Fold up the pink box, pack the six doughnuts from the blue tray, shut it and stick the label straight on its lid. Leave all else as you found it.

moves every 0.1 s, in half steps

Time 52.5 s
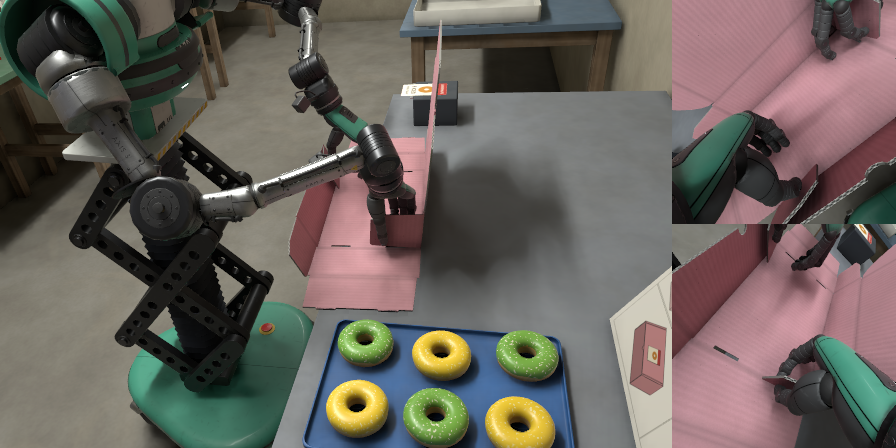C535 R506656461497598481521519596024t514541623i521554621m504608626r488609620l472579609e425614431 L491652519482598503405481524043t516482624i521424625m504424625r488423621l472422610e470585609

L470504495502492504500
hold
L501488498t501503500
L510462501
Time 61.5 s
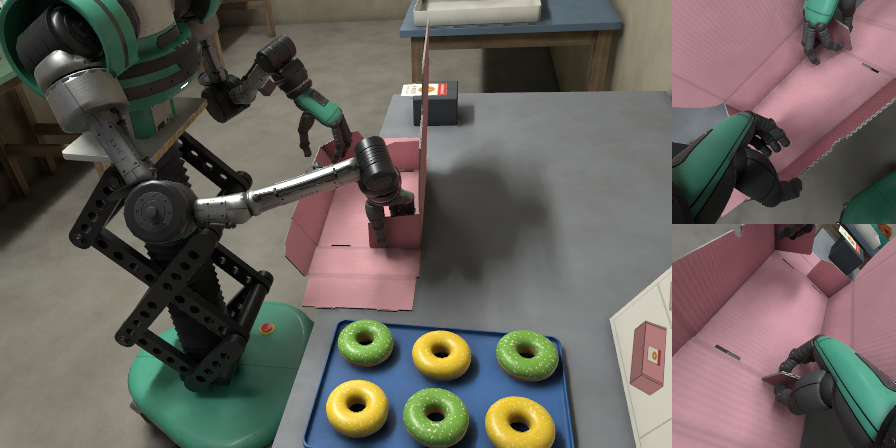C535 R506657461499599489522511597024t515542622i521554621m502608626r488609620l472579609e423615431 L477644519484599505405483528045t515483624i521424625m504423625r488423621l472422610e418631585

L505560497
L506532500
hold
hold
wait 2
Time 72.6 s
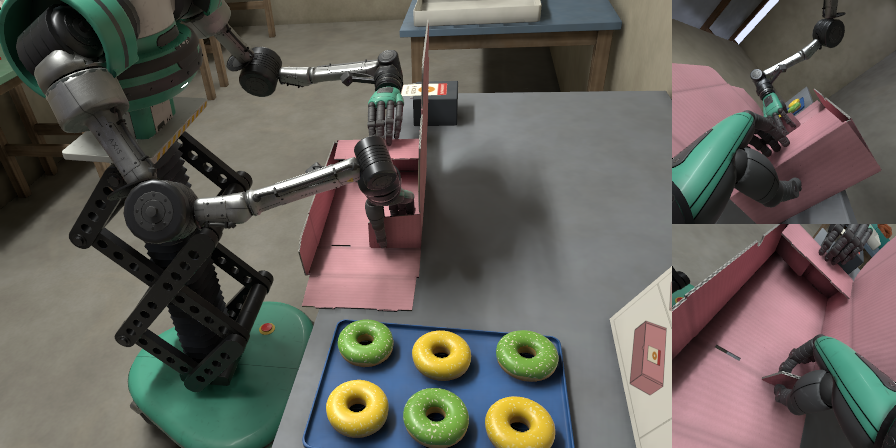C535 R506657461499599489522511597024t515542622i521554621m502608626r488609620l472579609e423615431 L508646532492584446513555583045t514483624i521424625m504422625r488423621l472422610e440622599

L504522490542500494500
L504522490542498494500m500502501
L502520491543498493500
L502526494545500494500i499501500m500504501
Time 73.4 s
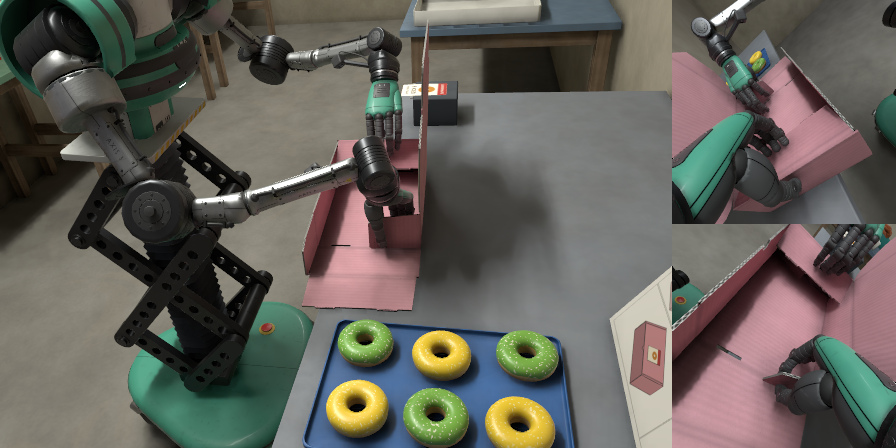C535 R505657460499599489522511597025t514542622i521554621m502609626r488609620l472579609e423615431 L509646529501600494516505598044t514483624i521423625m505425623r488423621l472422610e449616601

L505564507552498498500i500503501m499502504
L505550507541498499500m499500504
L506510502
Li500500499m500501500
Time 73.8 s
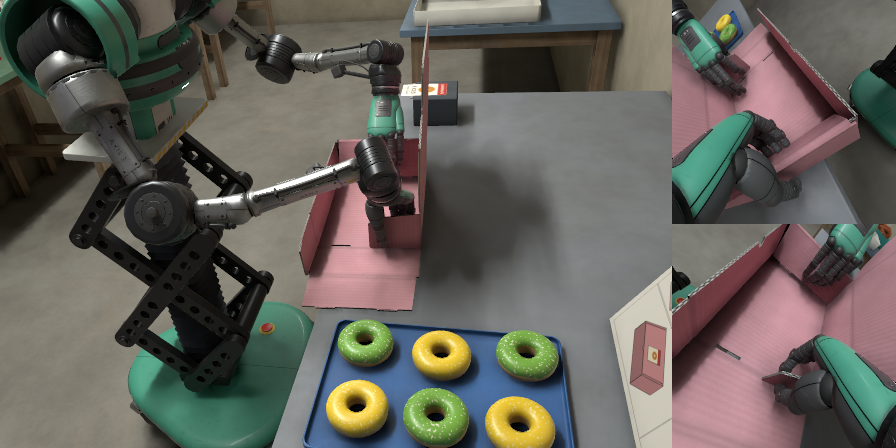C535 R506657461499599489522511597024t514542622i521554621m502609626r488609620l472579609e423615431 L509653531502599517516483597044t515483624i521424626m503424628r488423621l472422610e453614598

hold
Lm500502498
L504504501503500500500t500497500i500503500m501506498r500502500l500501500
L508508497515498498500t500495500i500504500m501505498r500505500l500503500
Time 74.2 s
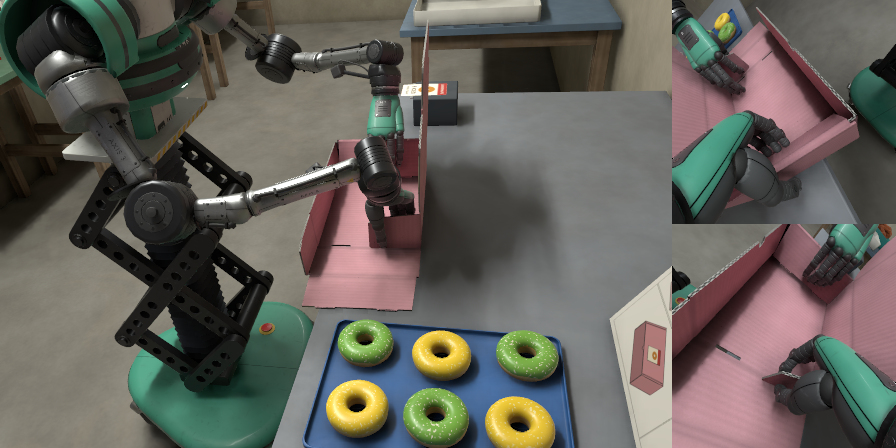C535 R506657461499599489522511597024t514542622i521554621m502608626r488609620l472579609e423615431 L509653531503598518516482597042t515482624i521425625m504424626r488424621l472422610e453614598

L511510494525498496500i500499500m500503499
L511512496531498495500t500496500i500498500r500505500l500504500
L507512501531500495500t500496500r500505500l500504500
L505512504528500495500t500501500r500503500l500504500
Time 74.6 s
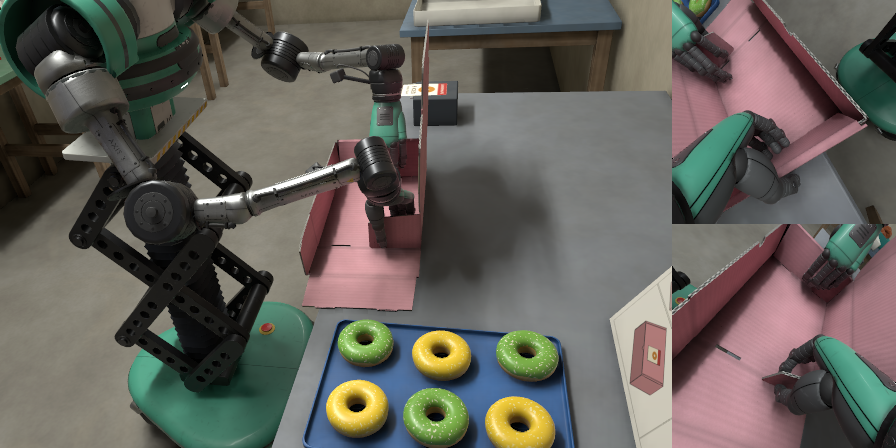C535 R506657461499599489522511597024t514542622i521554621m502608626r488609620l472579609e423615431 L510654531506592538514461591038t515478624i521424625m504426626r488430622l472427610e457612593

L505512504522500496500t501494499i500504500m500503499
L505512504515500498500t501492499i500505500
L505512507t501492499r500501500
L505512510r500501500
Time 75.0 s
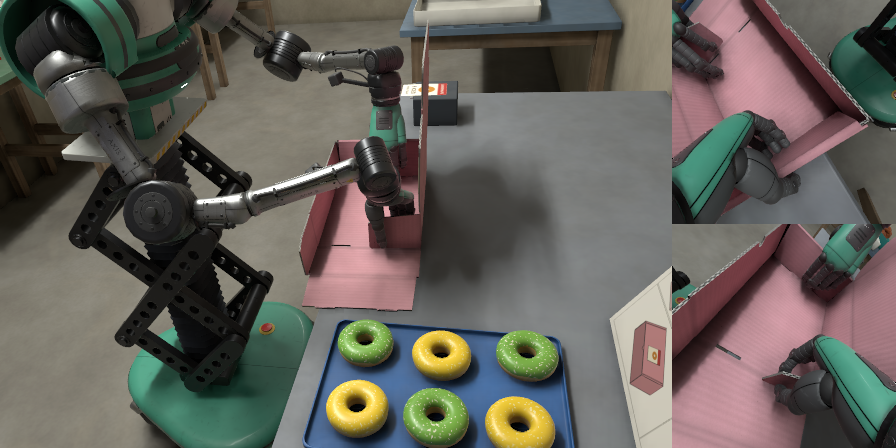C535 R506657461499599489522511597025t514542622i521554621m502609626r488609620l472579609e423615431 L510655531508589545514455588037t515478624i521426625m504425625r488429621l472429610e459611591

L505512512504498501500t500494499m500504500
L505512512
L504510514
L504510514
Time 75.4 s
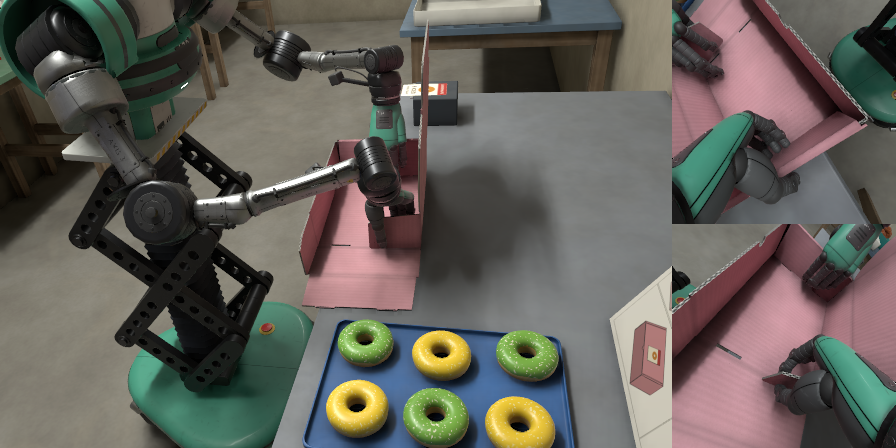C535 R506657460499599489522511597025t514542622i521554621m502610625r488609620l472579609e423615431 L511654532508589544514455588036t515476624i521426626m504425625r488429621l472429610e459611592

L504510514
L505508512
L505506515
hold
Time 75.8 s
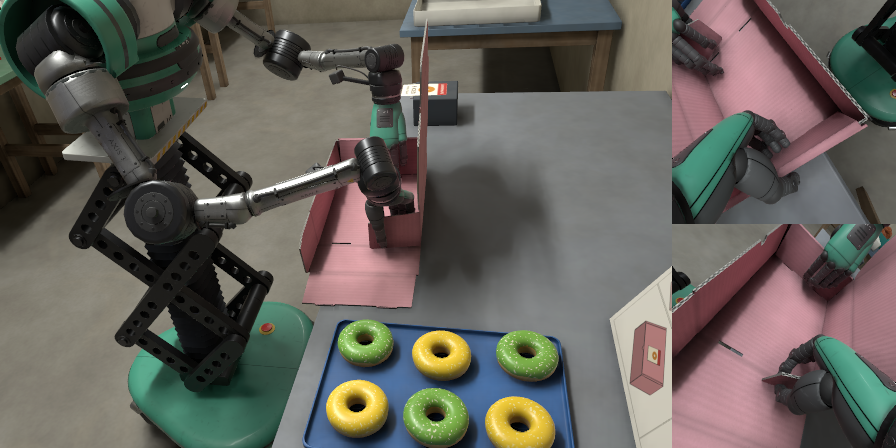C535 R506657461499599489521511597027t514542622i521554621m503614625r488609620l472579609e423615431 L511654534507589545514455588036t515476624i521426626m504424625r488428622l472429610e459611593

L503506508
L503506508
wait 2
L503506505
hold
L501506498496498502500t500499500i500502500m500503500r500501500
L499506483480498504500t499500500i500500501m500501500r500500501
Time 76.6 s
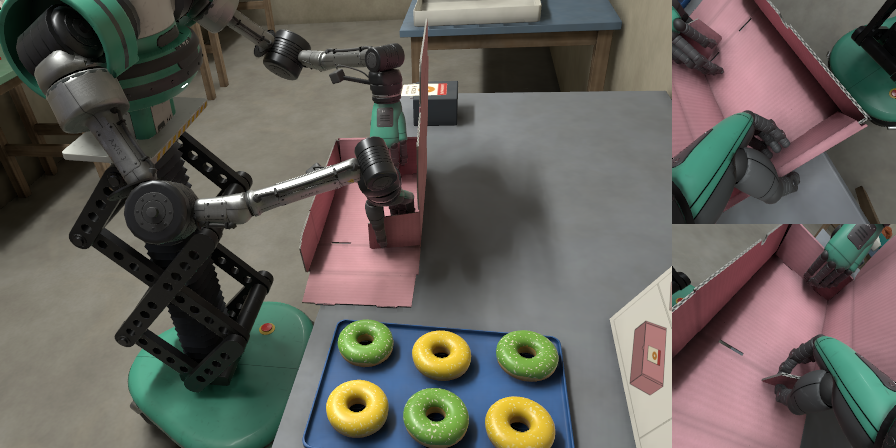C535 R506657461499599490521511597027t514542622i521554621m503614625r488609620l472579609e423615431 L511654534507590544514455588036t515476624i521425626m504424626r488428622l472429610e458611593

L499504477476500506500t500501500i500499500m500498500r500499500l500499500
L499504483485500502500t500501500i500497500m500496500r500497500l500498500
Lt500499500m500496500l500497500
Li500498500m500499500r500498500
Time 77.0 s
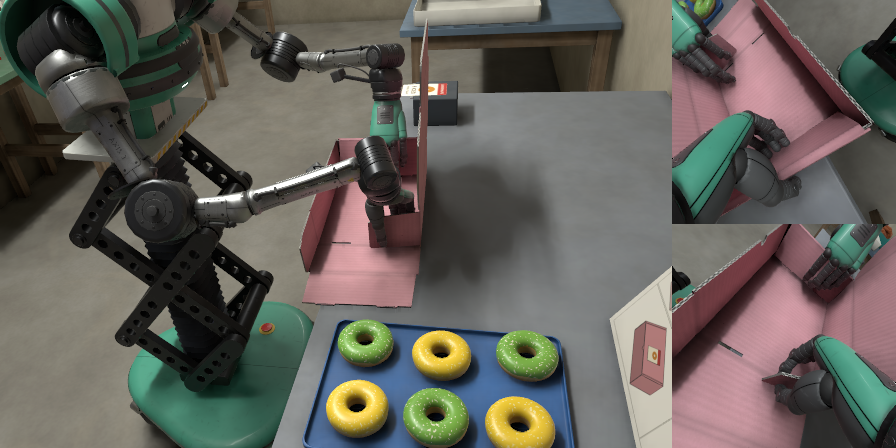C535 R506657461499599489521511597026t514542622i521554621m502613625r488609620l472579609e423615431 L511654531505594533514466593044t515482624i521423626m504422626r488426622l472427610e457612594

Lt500496500
Lt501494500m500502500
Lt500499500i500502499m500503499r500504500l500502500
L501506496507500501500t500493499i500505499r500503500l501500500
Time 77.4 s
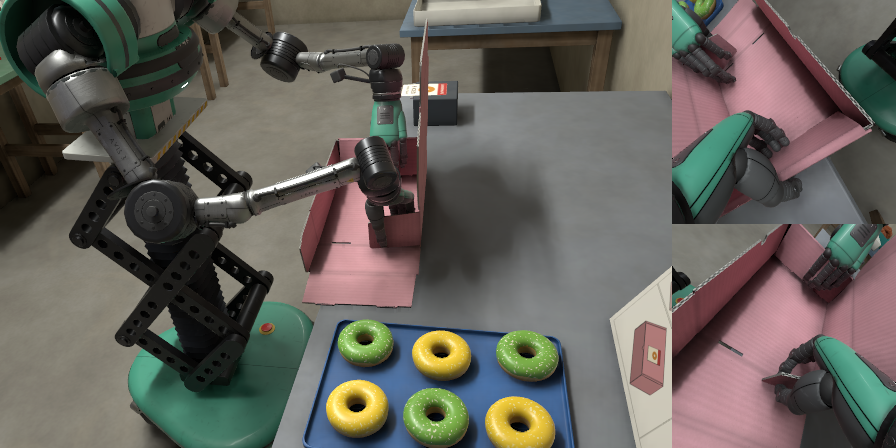C535 R506657461499599489521511597026t514542622i521554621m502613625r488609620l472579609e423615431 L511655531505594534514466593046t515484624i521423625m504423625r488427622l472427610e457612594

L503506497511500499500t502477496i500512498m500506499
L503506497510500498500t503463489i499518496m500509498r500505499
L500504494506500500500t503462487i499518496m500509498
L499508492510502501500t502467488i500516496m500509498r500506499l500501500
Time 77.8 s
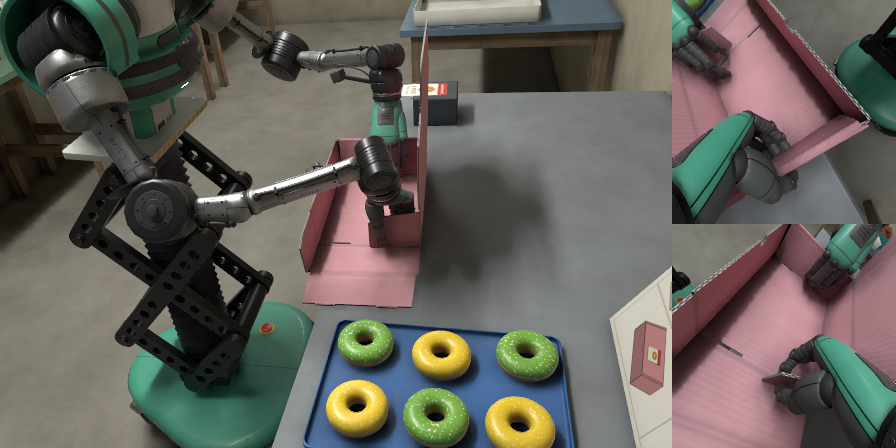C535 R506657461499599489522511597026t514542622i521554621m502612625r488609620l472579609e423615431 L511654533506592538513461591026t516471622i520432624m504429624r488431621l473426610e457612594

L499512492517502499500i500517495l500504500
L498512493515500498500r500504499
L498512493513500498500
L498512493t503472489i500513496r500501500
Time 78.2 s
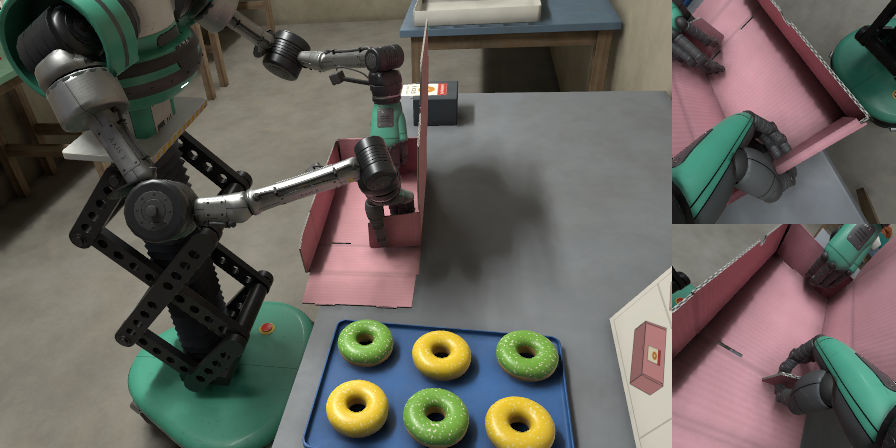C535 R506657461499599489522511597026t514542622i521554621m502612625r488609620l472579609e423615431 L511655534507589545512455588017t516467621i521436623m504433623r488435620l473430610e458611593

L499510492
L498510493t503475490r500499500
L500508494
Lr500499500
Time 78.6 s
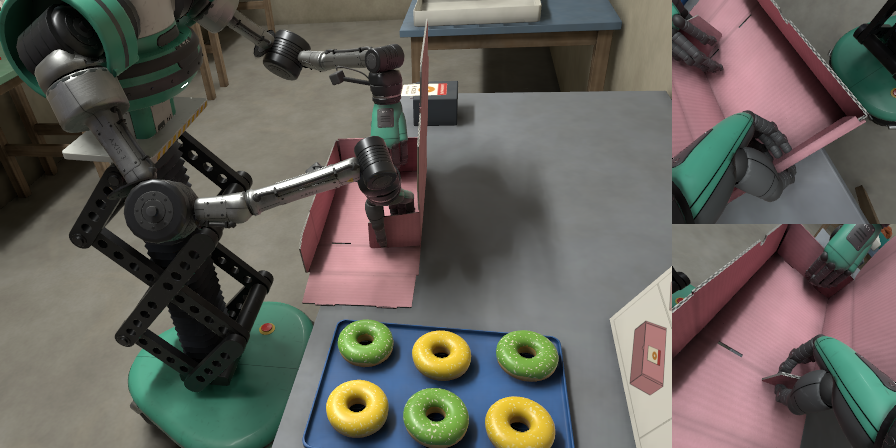C535 R506657461499599489522511597026t514542622i521554621m502612625r488609620l472579609e423615431 L511655535507589545512454588014t516464621i521436623m504434623r488434621l473430610e459611593

L500506494r500501500
L498506496t503473489i499517495m501508498r500503500l500505500
L500504497m501509498
L500502497i499517494r500503500l500505500
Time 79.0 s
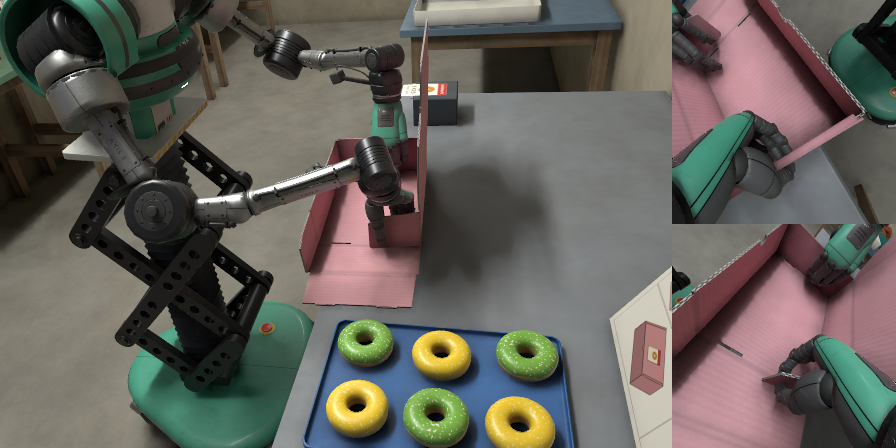C535 R506657461499599489522511597026t514542622i521554621m502613625r488609620l472579609e423615431 L511655535507589546513454588008t516461621i521439624m504437623r488437621l473434610e459611593

Lt503474488i499516494m500507498r500503500l500504499
Li499517494
Lr500503499l500501500
Lr500503499
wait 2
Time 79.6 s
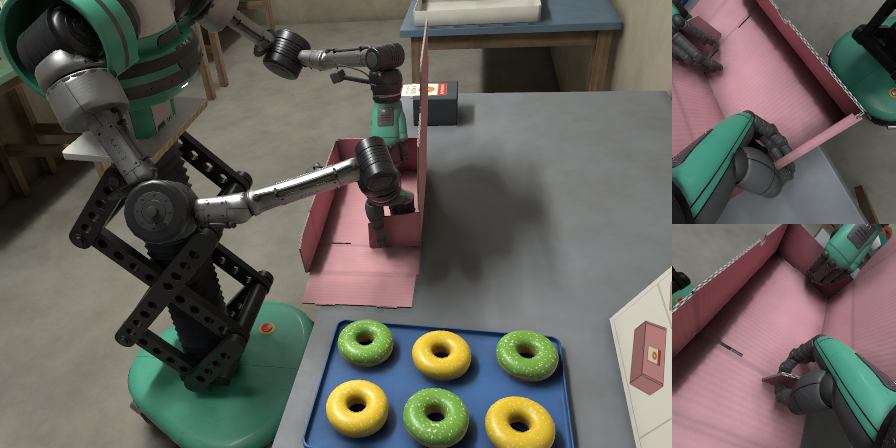C535 R506657461499599489521511597026t514542622i521554621m502613625r488609620l472579609e423615431 L511654535507589545513454588008t516461621i520439624m504437624r487439621l473437609e459611594

L501506493489500504500t502480492i500512495m500506498
L498510490473500506500t502485495i500510497m500504499r500501500
L498512487465500506500t501488496i500508497m500502499
L499514486462502504500t501490497i500504499m500498501
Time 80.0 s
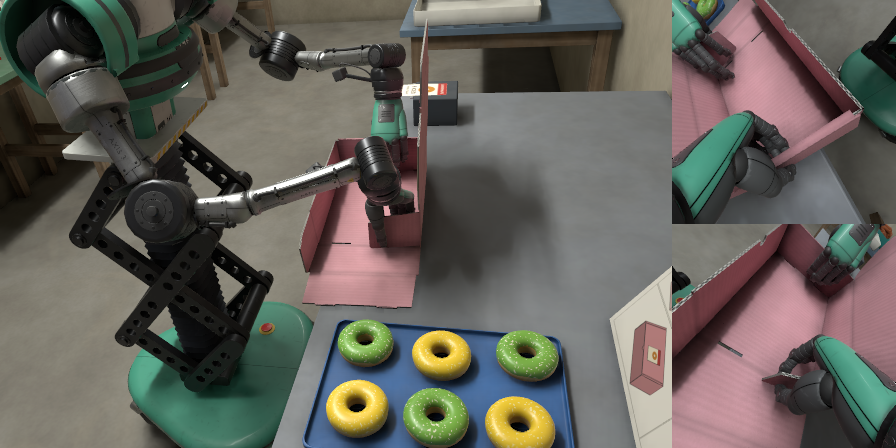C535 R506657461499599489522511597026t514542622i521554621m502612625r488609620l472579609e423615431 L511656534504596528514471595008t516465623i520444623m504440623r487440621l473437609e456612596

L498512490462502498500t501490496i501500500
L498512496462502488500t501489496i501497501
L498512499464502484500t501489497i500498501
L500514500463504481500t501490497m500499500
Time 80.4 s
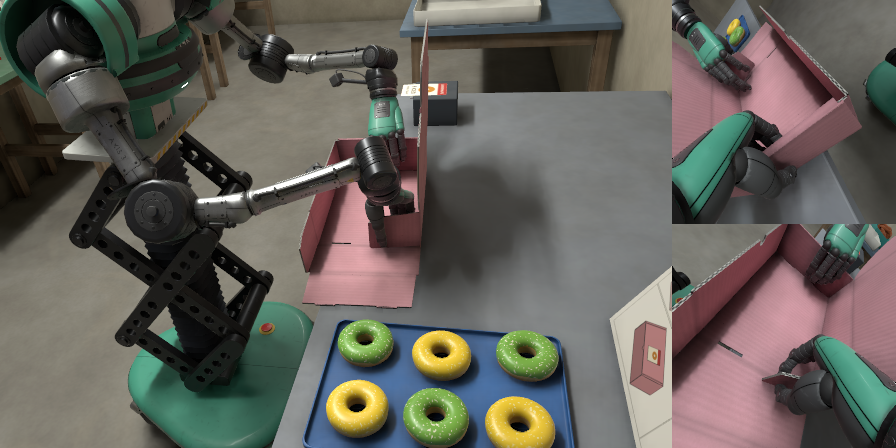C535 R506657461499599489522511597026t514542622i521554621m502612625r488609620l472579609e423615431 L511657534512599504514494599012t516467623i521442623m504438624r487440621l473437609e447616603

L501514498467504477500
L503512497477502477500t501491497
Lt500490498i500501500m500501500l500502500
L502506494495500496500t500490498
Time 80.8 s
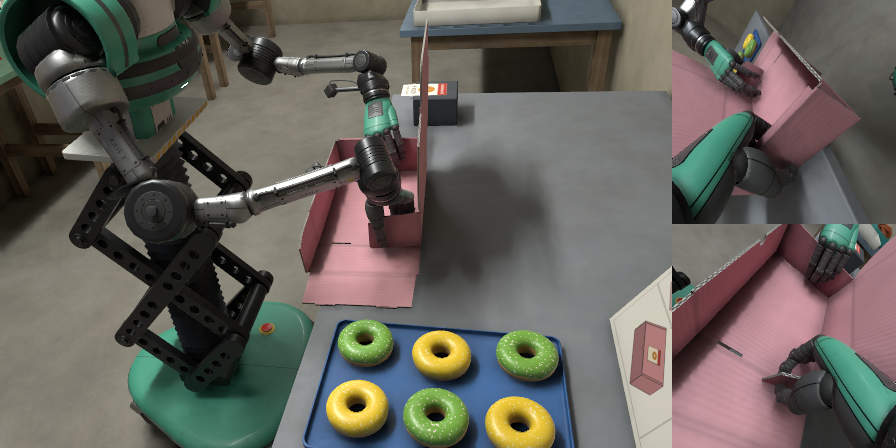C535 R506657461499599489522511597026t514542622i521554621m502613625r488609620l472579609e423615431 L512658534524597492515505599011t516466623i520443624m504438624r487440621l473438609e439618608

hold
hold
R501504498500500500500 L501504498500500500500t500491497
hold
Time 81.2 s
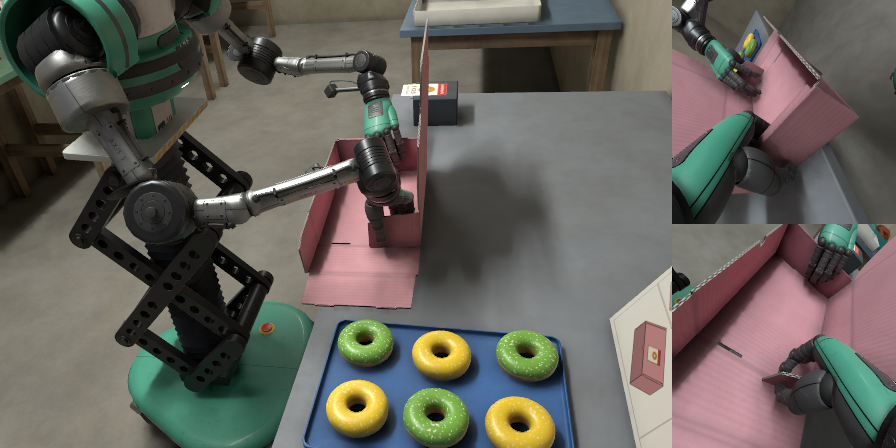C535 R506657461499600491522509597026t514542622i521554621m502612626r488609620l472579609e423615431 L512658535524597492515505599008t516463623i521442624m504438624r487440621l473439609e439618608

Rm502497500 L503504497i500502499m500502500l500501500
Rm502497499 Li500504499
Lm500501500
R502506501 Ll500501500
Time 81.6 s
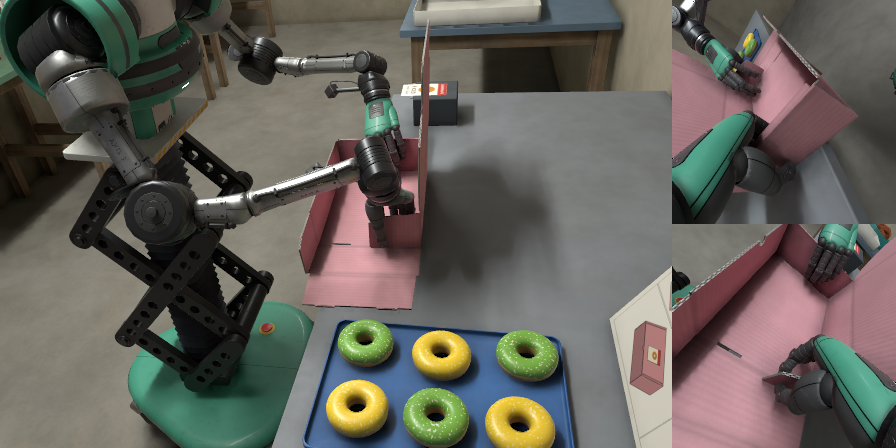C535 R506657461499599490522510597025t514542622i521554621m504609625r488609620l472579609e423615431 L512658535524597492515505599006t516462622i521442624m504440624r487440621l472440609e439618608

L498502496498500499500
L497502492495500496500i500504499
L498504493492500485500
L501506496493498472500t501493498m500501500
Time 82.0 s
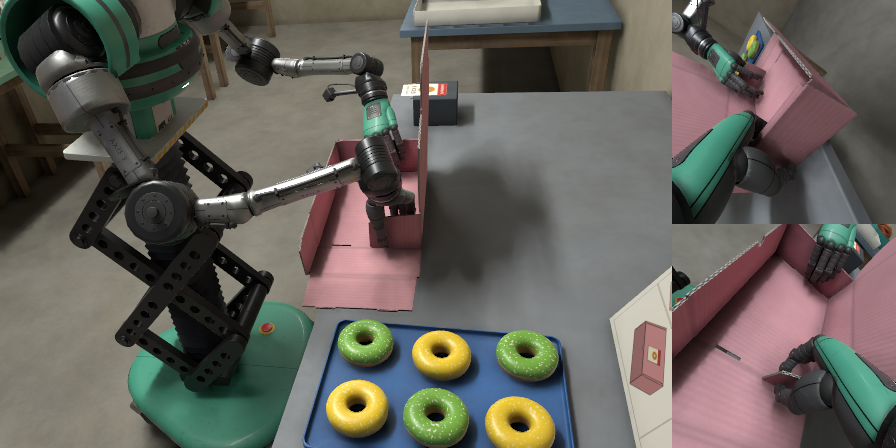C535 R506657461499599489522511597025t515542622i521554621m504609625r488609620l472579609e423615431 L512658533531594488515507599007t516463623i521443624m504440624r487440621l472440610e437618609

L504506498493498462500l500502499
L507506498493496459500
L508506499493496459500
L507504501493496462500l501501500
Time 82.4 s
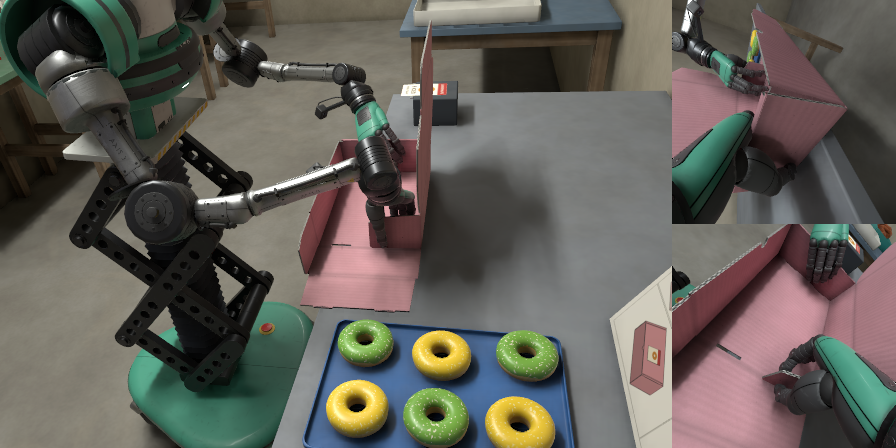C535 R506657461499599489522511597025t515542622i521554621m504609625r488609620l472579609e423615431 L514658533555582486515507599007t517463623i521443624m504440624r487439621l472440609e428620612

L504506501495498472500
L502516501t499492498
L502524501t498492498
L502530501i500504499
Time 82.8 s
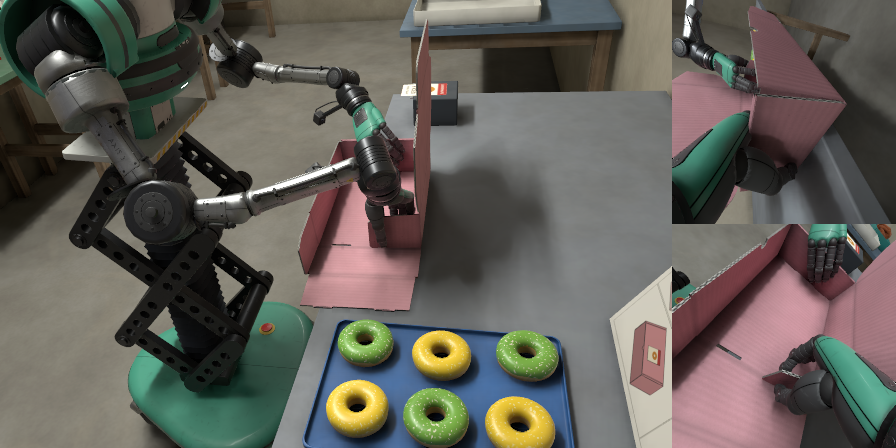C535 R506657461499599489522511597025t515542622i521555621m504610625r488609620l472579609e423615431 L515658533561578485515507599007t517463623i521443624m504440624r487439621l473439610e425620613

Rm500501501 L502532501t499491497i500503499m500501500
L500530503
hold
Rm500501499
hold
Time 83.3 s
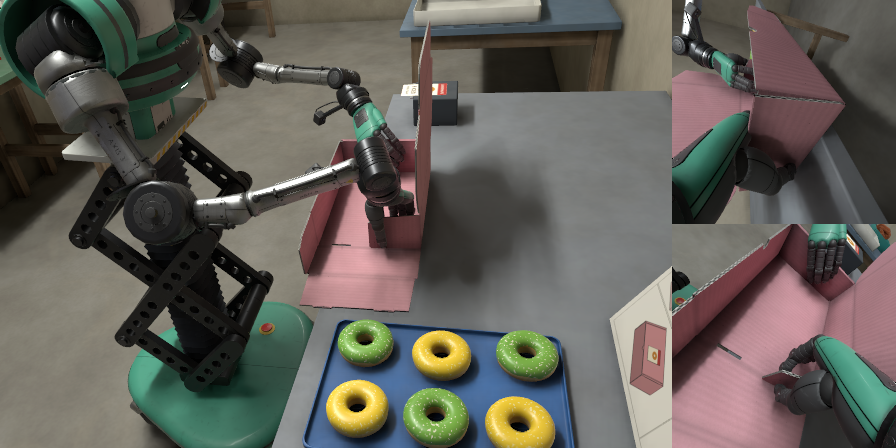C535 R506657461499599490522510597025t515542622i521555621m504610625r488609620l472579609e423615431 L515658533560579486514507599006t516463623i521443624m504441624r487439621l473439610e425620613

Rt502508497i500495498m500500499 L500528503502502491500
Rt500502500i500499500m500499501 L500528500512502489500
R502496501t500499500i500501500l500501500 L498528499519502490500
R502470501t500499500i500501500m500500501l500502500 L500528500514502491500
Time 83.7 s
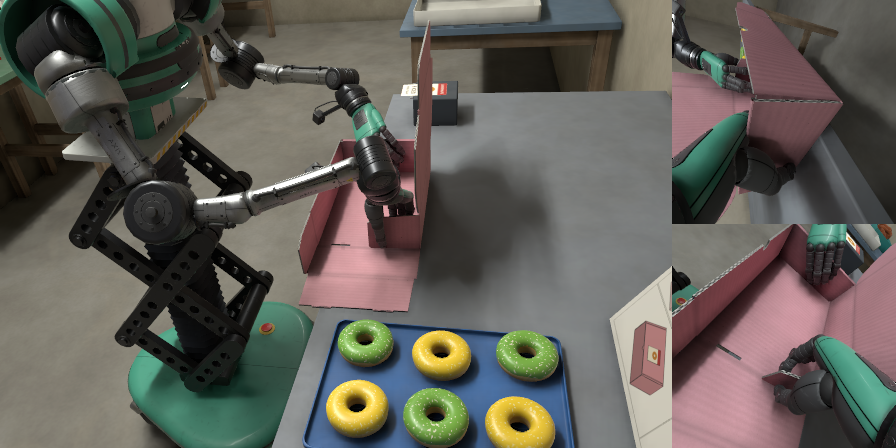C535 R505656461499599489522511597027t514540623i521556622m504609626r488609620l472579609e423615431 L515659533562578493514498599006t515462623i521442624m504441624r487440621l473440609e426620612

R500444500t500498500i500502500l500503500
R500428500l500501500 L502524501
R496430502500502500500l500498500
R486436501500512503500t501494501i500507502m500498500r500498500l500497500
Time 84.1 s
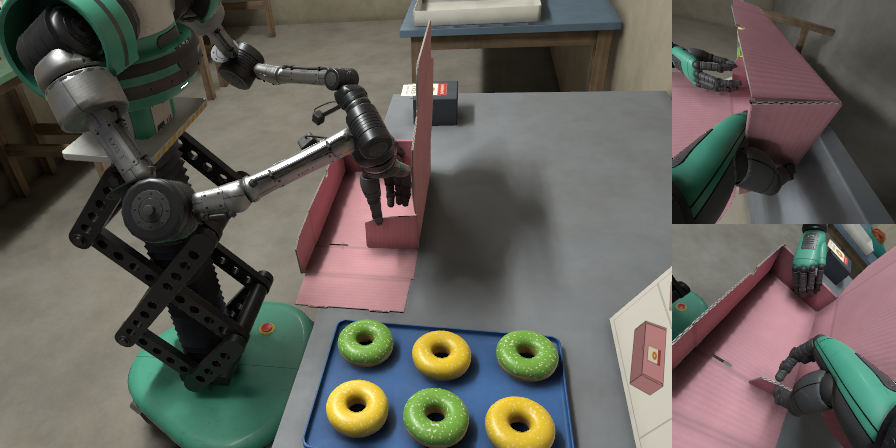C535 R504642461499599489523510597030t514539623i521558622m504610626r488609620l472580609e424613429 L515659533562578493515497599006t515462623i521442624m504441624r487440621l473441609e426621611

R475446502500522503500t501490501i500511502m500496500r500496501
R463470500499530502500t500483501i500514503m500494500r500494501
R456492499499536502500t500485501i500511502m500494500r500494501
R450502499500540503500t500489500i500507501m500494500r500494500
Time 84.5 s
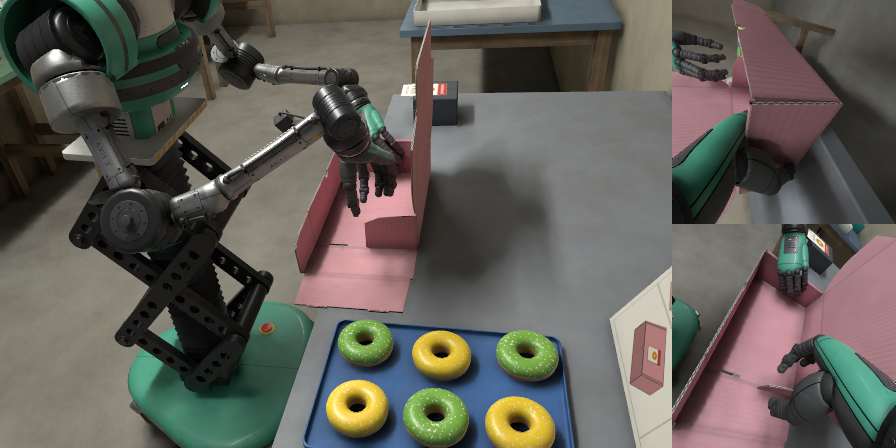C535 R496636461496599490543511589052t515522625i521573625m504603626r488602621l472578609e417614426 L515659533562578493515498599006t515462623i521442624m504441624r487440621l473441609e426621611

R450504499500542503500i500504500m500495500r500495500
R452504500497542503500t500497500m500495500r500495500l500501500
R453504499497542503500m500495500r500496500
R453502499500540503500m500495500r500496500
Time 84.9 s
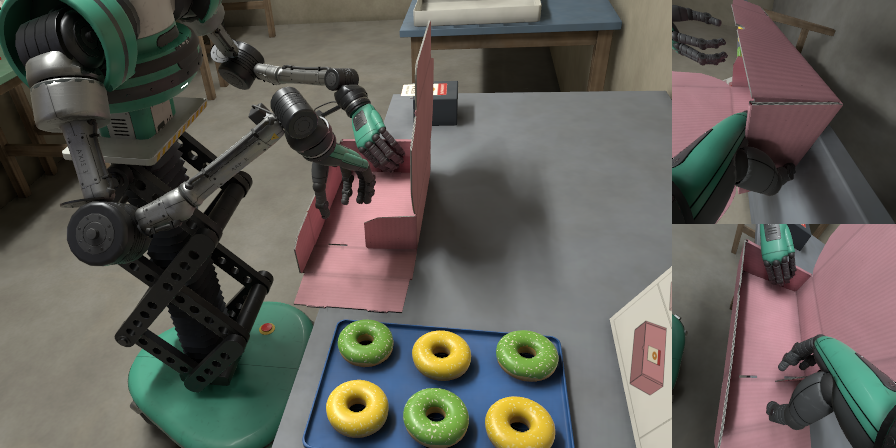C535 R485636460492599491568512573054t515518624i521576625m504596626r488596621l472579609e404618424 L515659533562578493515498599006t515462623i521442624m504441624r487440621l473441609e426621611

R452504497500540503500m500495500r500496500e439514505
R450504499499540502500m500496500r500496500
R453510499497540503500m500496500r500495500
R460528500497534503500m500496500r500495500
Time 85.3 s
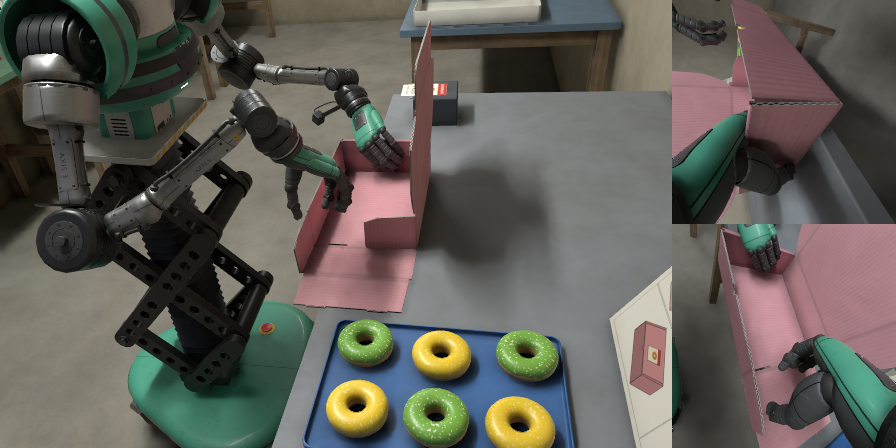C535 R475636460488599493585513551051t515517625i521576625m504591626r488591621l472579609e391620425 L515659533562578493515498599006t515462623i521442624m504441624r487440621l473441609e426621611

R470550500500526503500m500495500r500495500
R489568498500516500500m500495500r500496500
R509568492500508500500m500496500r500496500
R541544480500508497500m500496500r500496500
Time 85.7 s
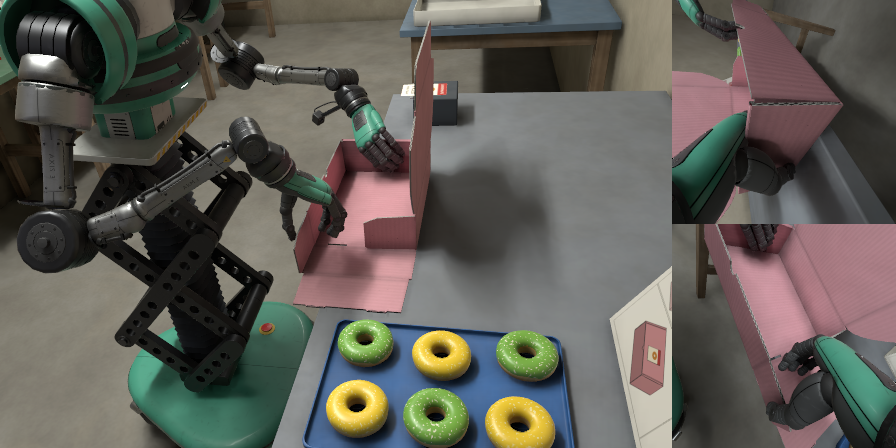C535 R473648459487599495590514541048t515517625i521576625m504585626r488585621l472579609e382621427 L515659533562578493515497599006t515462623i521442624m504441624r487440621l473441609e426621611

R565518477502512494500m500496500r500496500 L503524503501502496500
R581502486504516490500m500495500r500495500
R583500506504516490500m500495500r500495500
R578500526502516491500m500495499r500495500
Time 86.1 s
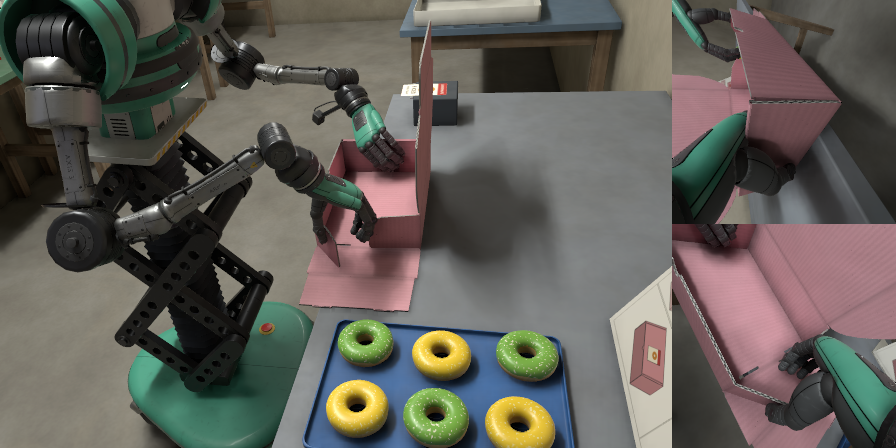C535 R489649458493600498594507532047t515516625i521576625m504579626r488579621l472579609e391623430 L515659533562578494515497599006t515463623i521443624m504441624r487440621l473441609e426621611

R567502545502518494500e555520546 L502524501
R552504565500524500500t500503499i500499500m500500499l500498500
R533508574498530509500t502508499i500498500m500499500r500495500l500495500 Lt501489497
R512508577498534511500t503511498i499497499m500499500r500498500l501500500
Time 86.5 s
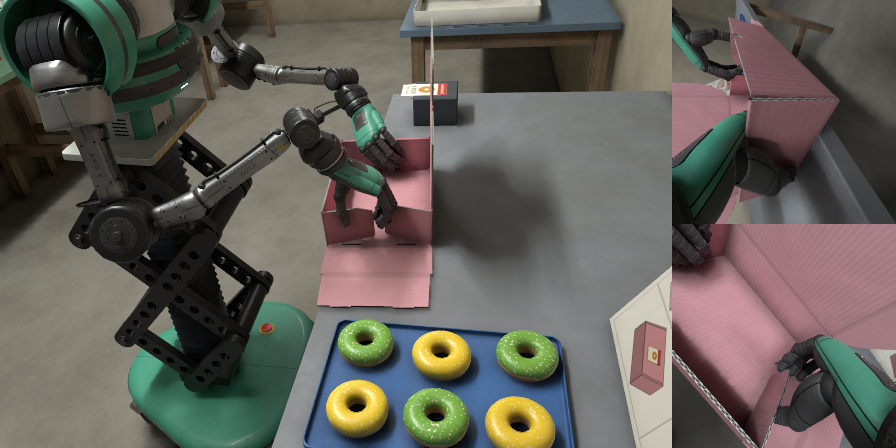C535 R497649470491600500598509515041t512519624i522573625m504577625r488575621l472576609e402627440 L515659533562578494514496599007t515465624i521444624m504441624r487440621l473441609e426621611

R492508573498536511500t505509499r500495500l500496500 L500524500
R474506560498534511500t502502500i499500500m500498500r500503500l500503500
R463506545499528510500t501497501i500502501m500499500
R461506529499518507500t500496501i500503501
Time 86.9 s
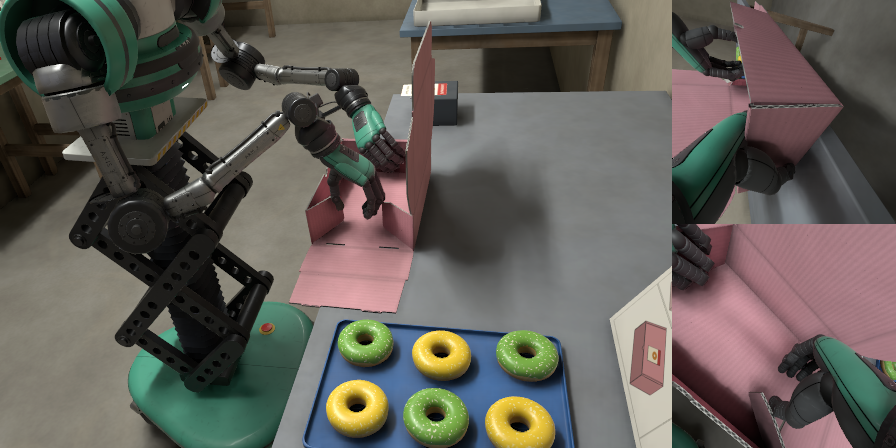C535 R492649481484599502599516494035t515524623i521573625m504575625r488576621l472578610e403630450 L515659533562578493515497599006t514462623i521442624m504440624r487439621l473440609e426621611

R467504522500510506500t500496501m500501501
R482504511t500496500
R497494503t500496500m500499500r500498500l500498500
R508468497t501495501i500502500m500501500r499500500l500500499e527490478
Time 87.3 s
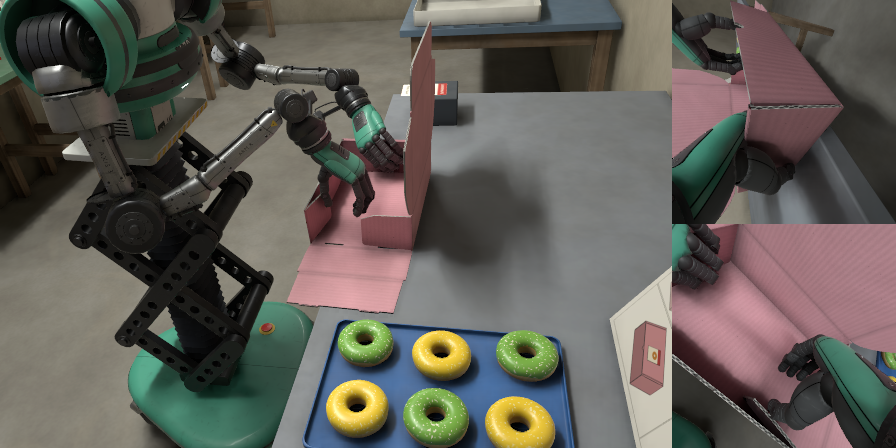C535 R488648483482598503598518491040t515520624i521574625m504575625r488576621l472578609e401630452 L515659532562578493515497599006t514462623i521442624m504440624r487439621l473440609e426621611

R512444492500496500500t501495501e541484469
R510440485501486496500t501496501r500501500l500501500
R502452480504476495500t500497500
R494470476505466494500t500500499
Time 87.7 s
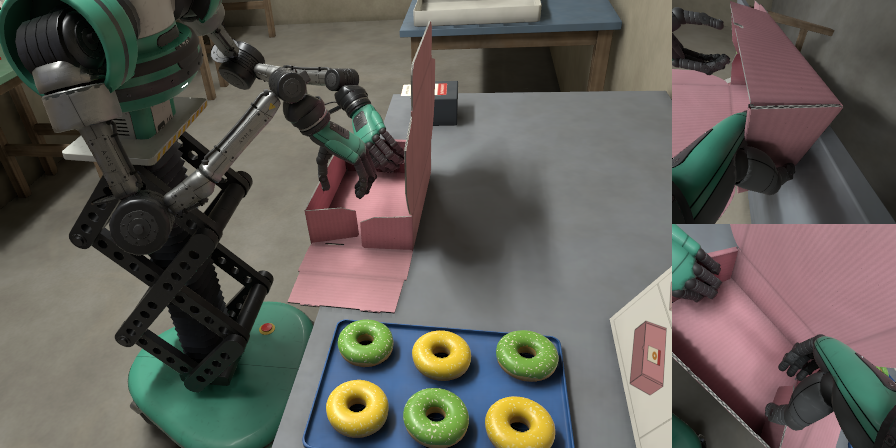C535 R489637480485599502599515503046t515515625i521576625m504576625r488577621l472579609e407628446 L515659533562578493515497599006t514462623i521442624m504440624r487439621l473440609e426620611

R490486472505462494500t500501500
R487496472505460494500
R488496474505462494500
R488494474505462491500
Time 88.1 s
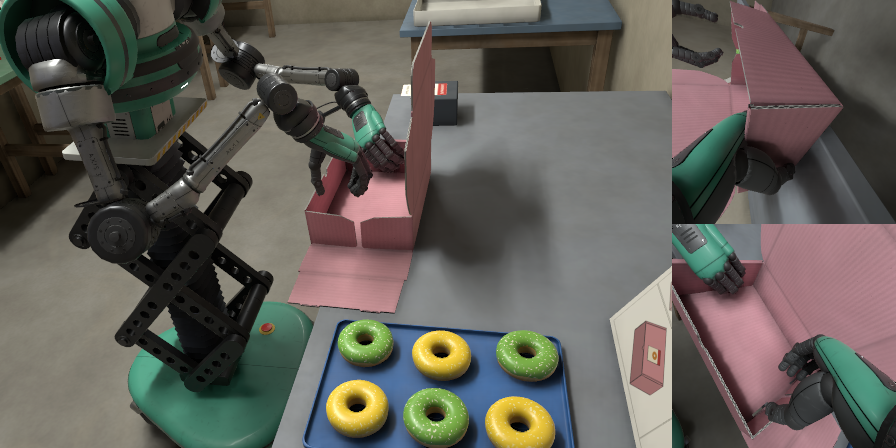C535 R487635474490599502595509530045t515517625i521576625m504576625r488577621l472579609e402626438 L515659533562578493515497599006t514462623i521442624m504440624r487439621l473440609e426621611

R487496472507462492500
R487496472505462494500
R487496472505462494500
R490496472505460494500
